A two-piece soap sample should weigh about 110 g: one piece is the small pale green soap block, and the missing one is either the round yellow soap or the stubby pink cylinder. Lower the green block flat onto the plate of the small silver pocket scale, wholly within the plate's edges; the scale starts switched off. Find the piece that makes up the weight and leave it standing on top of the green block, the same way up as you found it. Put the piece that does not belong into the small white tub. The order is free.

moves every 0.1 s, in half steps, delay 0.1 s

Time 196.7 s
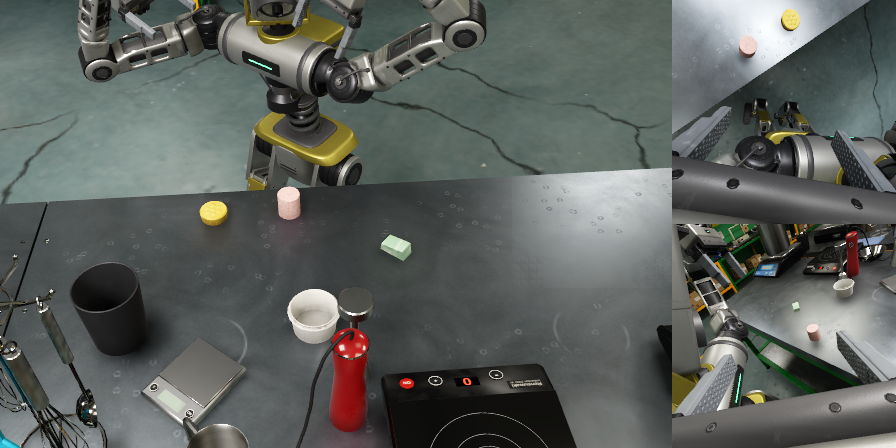C544 R415668581578534447440514421110e352717624 L492668559464593493428477566110e567663567

hold
L500500498
L501498492500498504500
L502494478499496508500
L503490462499492514500
L505488448500488520500e515524489
L508486434500486524500e517530489
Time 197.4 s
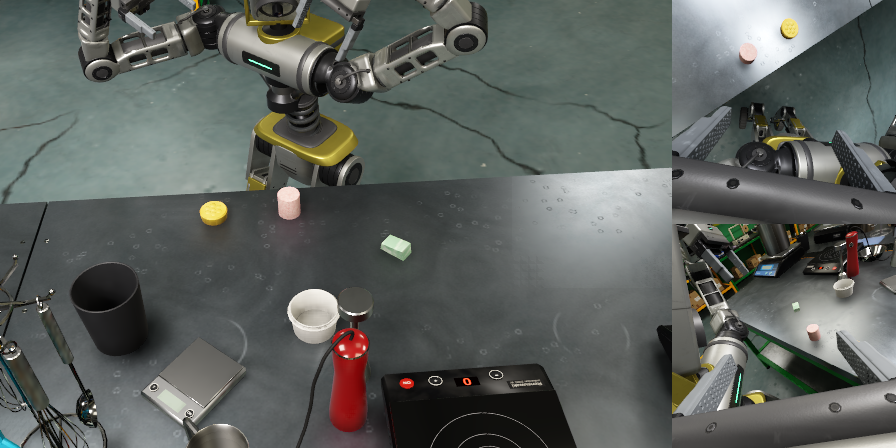C544 R415668582578534447440514421110e352717624 L492667555459591492428473563110e568665566

L511486417499484528500e518538482
L515488401499480530500e518546474
L520494387499478532500e517550469
L525502374499476532500e515556467
L526514362499474530500e512562461
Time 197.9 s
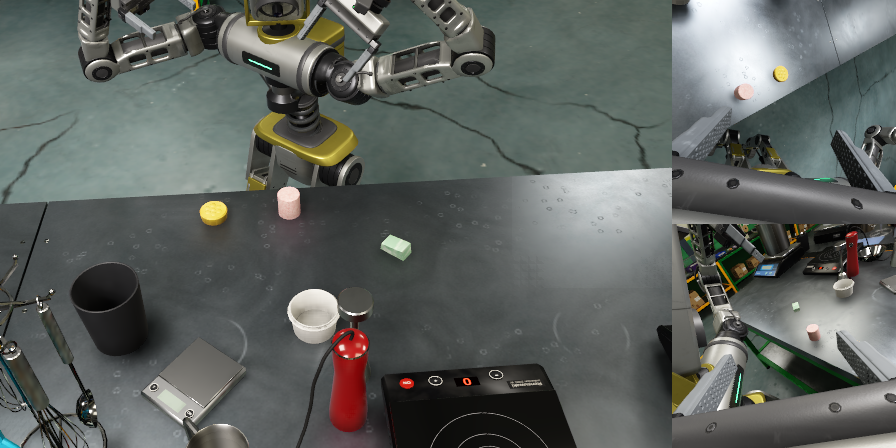C544 R415668581578534447440514421110e352717624 L495664531438577484428453551110e573675560

L525528352499472528500e506564456
L524544346500472524500e498568450
L518560343500472520500e491566447
L508576342499472514500e483566444
L496592347497474508500e475562442
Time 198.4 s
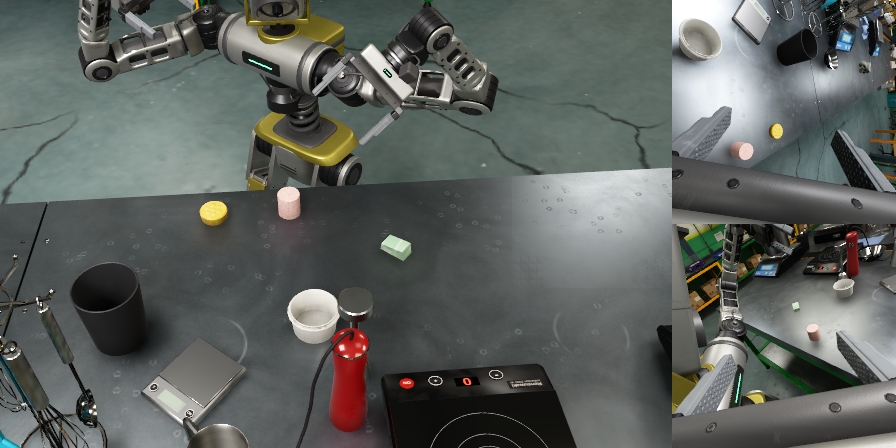C544 R415668582578534447440514421110e352717624 L502673492427560467432435534110e573693547

L481602356498478502500e467558443
L466608368494482495500e459552442
Re498500500 L450612381491486489500e453544444
L439610394489490483500e447538445
L428600409484494478500e441530446
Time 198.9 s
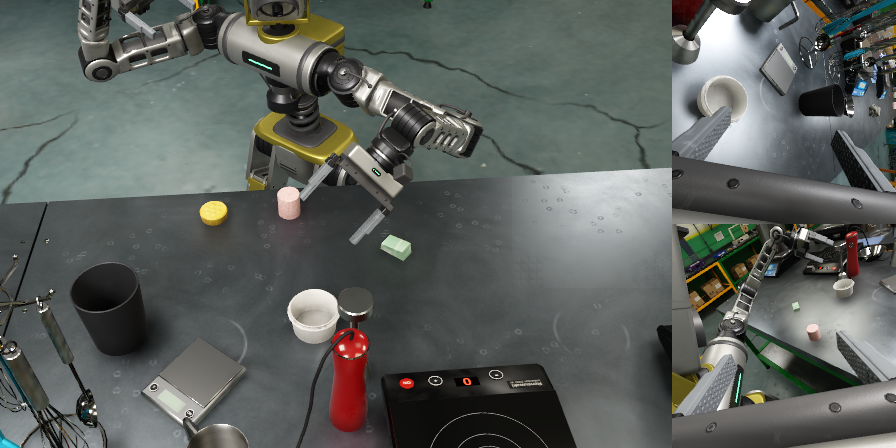C544 R415668581578534447440514421110e352717624 L495700455434559453426436523110e564708532

L421594423480498476500e440522452
L417580436478502474500e438514456
L416566448476506474500e435514460
L417552458474508474500e439508466
L421540467472510473500e442498471
